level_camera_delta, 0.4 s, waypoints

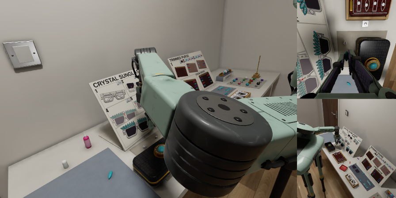R -19 307 490, -1 100 0, 67 0 -74, 10. Base. Camera 401, -4 39 92, 100 10 0

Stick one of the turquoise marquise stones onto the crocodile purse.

R609505539501501499498 B500500500
